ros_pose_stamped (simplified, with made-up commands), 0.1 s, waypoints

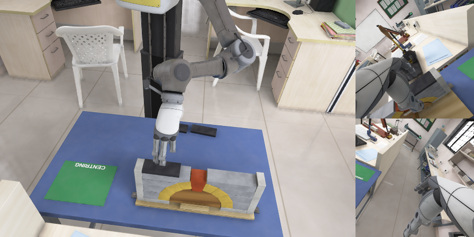R 489 -376 495, 0 0 -100, 100 0 0, 104, tips 9 -10 133, 25 112 135, 7 113 135, -11 113 131. L 677 385 222, 2 2 -100, -96 -26 -3, 69, tips 12 -8 134, 26 -93 135, 7 -93 135, -11 -43 71. Base. Camera 1141 605 799, -70 -27 -66, -39 92 4
right_pose: {position: {x: 0.4893, y: -0.3765, z: 0.4948}, orientation: {x: -0.707, y: -0.707, z: 0.001, w: 0.002}}
right_gripper: {position: 0.1037}
right_thumb: {thumb_x: 0.0088, thumb_y: -0.0100, thumb_z: 0.1331}
right_index: {index_x: 0.0249, index_y: 0.1122, index_z: 0.1349}
right_middle: {middle_x: 0.0065, middle_y: 0.1127, middle_z: 0.1353}
right_ring: {ring_x: -0.0114, ring_y: 0.1131, ring_z: 0.1313}
left_pose: {position: {x: 0.6774, y: 0.3852, z: 0.2221}, orientation: {x: -0.794, y: 0.608, z: -0.004, w: 0.013}}
left_gripper: {position: 0.0691}
left_thumb: {thumb_x: 0.0116, thumb_y: -0.0078, thumb_z: 0.1339}
left_index: {index_x: 0.0259, index_y: -0.0930, index_z: 0.1353}
left_middle: {middle_x: 0.0068, middle_y: -0.0934, middle_z: 0.1355}
left_ring: {ring_x: -0.0107, ring_y: -0.0433, ring_z: 0.0714}
base: {forward: 0.0000, left: 0.0000, turn_left: 0.000}

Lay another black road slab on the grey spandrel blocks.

right_pose: {position: {x: 0.4882, y: -0.3768, z: 0.4952}, orientation: {x: -0.707, y: -0.707, z: 0.001, w: 0.000}}
left_pose: {position: {x: 0.6013, y: 0.3636, z: 0.2051}, orientation: {x: -0.796, y: 0.606, z: -0.002, w: 0.009}}
left_gripper: {position: 0.0693}
left_thumb: {thumb_x: 0.0120, thumb_y: -0.0075, thumb_z: 0.1339}
left_index: {index_x: 0.0258, index_y: -0.0940, index_z: 0.1353}
left_middle: {middle_x: 0.0068, middle_y: -0.0935, middle_z: 0.1355}
left_ring: {ring_x: -0.0107, ring_y: -0.0439, ring_z: 0.0715}
